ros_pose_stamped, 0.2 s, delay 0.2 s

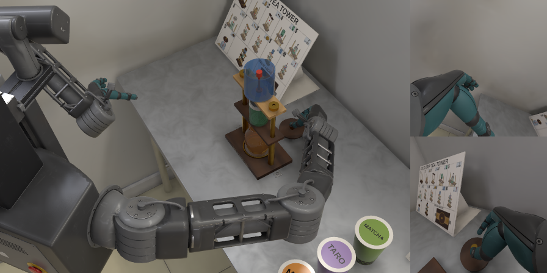R 689 -402 868, 23 61 -76, 94 -35 0, 19, tips 15 23 124, 15 72 125, 6 43 75, -10 40 66. L 466 83 1068, 80 -16 -58, -20 -98 0, 96, tips 15 13 123, 21 -105 124, 4 -107 126, -12 -107 122. Base. Camera -275 -586 2010, 55 30 -78, 38 -92 -8
right_pose: {position: {x: 0.6893, y: -0.4025, z: 0.8683}, orientation: {x: -0.769, y: -0.535, z: -0.287, w: 0.199}}
right_gripper: {position: 0.0194}
right_thumb: {thumb_x: 0.0151, thumb_y: 0.0230, thumb_z: 0.1240}
right_index: {index_x: 0.0149, index_y: 0.0717, index_z: 0.1252}
right_middle: {middle_x: 0.0062, middle_y: 0.0432, middle_z: 0.0745}
right_ring: {ring_x: -0.0100, ring_y: 0.0404, ring_z: 0.0665}
left_pose: {position: {x: 0.4663, y: 0.0826, z: 1.0679}, orientation: {x: 0.884, y: -0.092, z: 0.455, w: 0.045}}
left_gripper: {position: 0.0960}
left_thumb: {thumb_x: 0.0149, thumb_y: 0.0127, thumb_z: 0.1228}
left_index: {index_x: 0.0212, index_y: -0.1053, index_z: 0.1241}
left_middle: {middle_x: 0.0036, middle_y: -0.1066, middle_z: 0.1256}
left_ring: {ring_x: -0.0124, ring_y: -0.1069, ring_z: 0.1221}
base: {forward: 0.0000, left: 0.0000, turn_left: 0.000}

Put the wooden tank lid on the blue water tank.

right_pose: {position: {x: 0.6925, y: -0.3906, z: 0.8309}, orientation: {x: -0.770, y: -0.532, z: -0.288, w: 0.201}}
right_gripper: {position: 0.0154}
right_thumb: {thumb_x: 0.0151, thumb_y: 0.0274, thumb_z: 0.1240}
right_index: {index_x: 0.0152, index_y: 0.0662, index_z: 0.1252}
right_middle: {middle_x: 0.0062, middle_y: 0.0431, middle_z: 0.0733}
right_ring: {ring_x: -0.0100, ring_y: 0.0404, ring_z: 0.0655}
left_pose: {position: {x: 0.4663, y: 0.0829, z: 1.0676}, orientation: {x: 0.885, y: -0.092, z: 0.455, w: 0.045}}
left_thumb: {thumb_x: 0.0147, thumb_y: 0.0132, thumb_z: 0.1227}
left_ring: {ring_x: -0.0123, ring_y: -0.1069, ring_z: 0.1221}
base: {forward: -0.0002, left: 0.0001, turn_left: 0.000}
